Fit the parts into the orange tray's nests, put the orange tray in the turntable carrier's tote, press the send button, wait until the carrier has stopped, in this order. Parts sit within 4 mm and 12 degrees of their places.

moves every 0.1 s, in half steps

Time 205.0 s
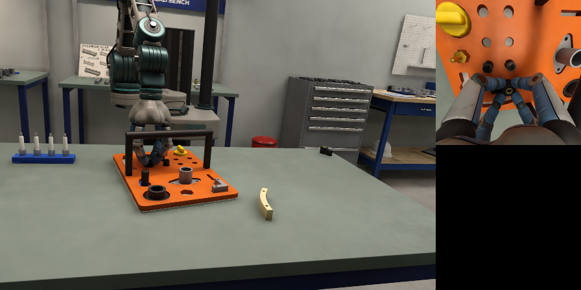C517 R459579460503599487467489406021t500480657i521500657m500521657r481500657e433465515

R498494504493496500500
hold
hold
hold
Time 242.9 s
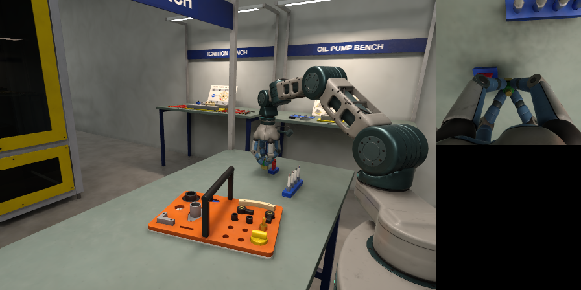C515 R551586511500600500401500483015t500483657i518500657m500517658r483500657e579503446

R470444469500502500500e494470474
R447468447500504500500
R427486426498506500500
R415490415498508500500
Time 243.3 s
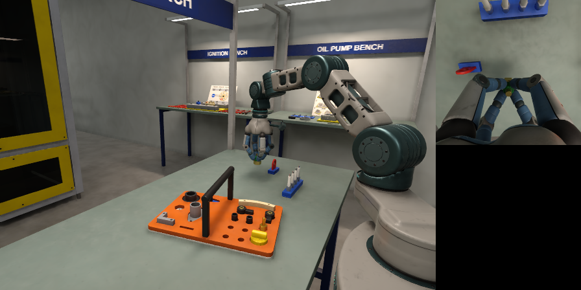C515 R539577499500600500401500487015t500483657i518500657m500517658r483500657e576496439

R412492408500508500500
R410492408500508500500
R412492410498508500500
R412494410498508500500
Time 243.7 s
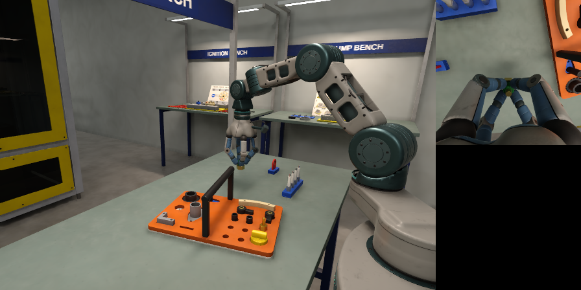C515 R521576480500600500400500493015t500483657i518500657m500517658r483500657e568490429

R412494410498508500500
R410492408500506500500e459496464
R412492410500506500500
R414492410500508500500
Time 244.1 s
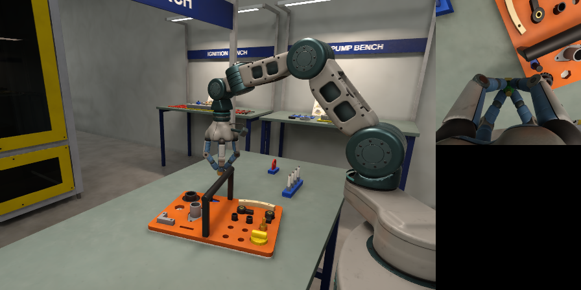C515 R502574461500600501400500498015t500483657i518500657m500517658r483500657e559489421

R412492410498508502500
R410494408498508502500
R412492410500508500500
R413494412500506500500
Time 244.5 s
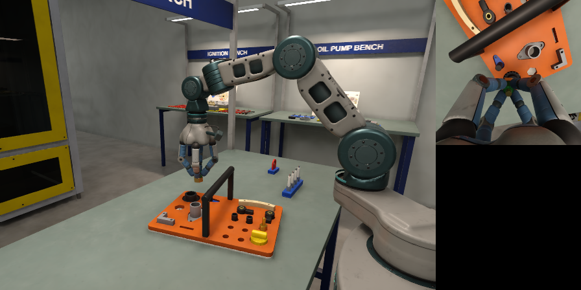C515 R483573442500600500400500504015t500483657i518500657m500517658r483500657e548489413

R423506423500506500500
R440522439
R463544463500504502500
R483560484e481524502
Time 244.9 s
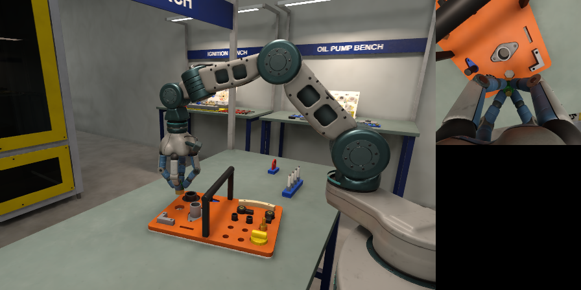C515 R472579431500600500400500508015t500483657i518500657m500517658r483500657e538491408

R497558495e488524508
R502544500
R500522500
hold
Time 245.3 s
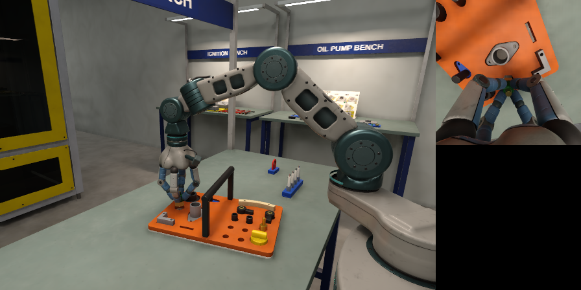C515 R472587431500600500400500508015t500483657i518500657m500517658r483500657e536495409

hold
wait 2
R502506500498500500500
R502512500
R500512500
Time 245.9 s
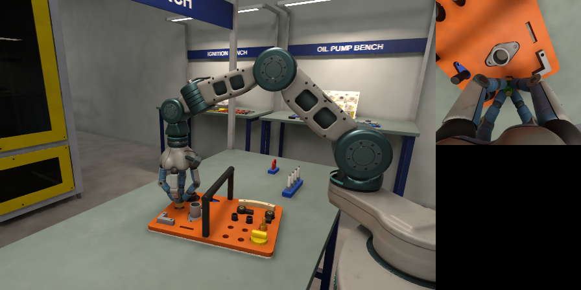C515 R472588431500600500400500508015t500483657i518500657m500517658r483500657e535496410

R500506500
R500504500
R500508500
R500512500
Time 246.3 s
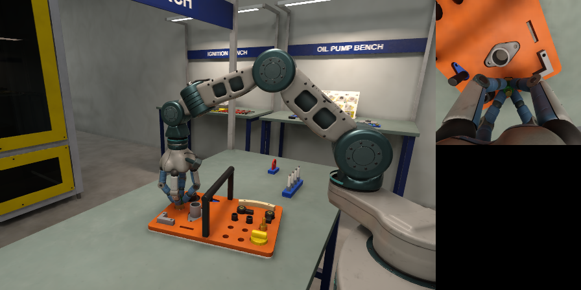C515 R472590431500600499400500508015t500483657i518500657m500517658r483500657e535496410

R500516500
hold
R500504500
hold
hold
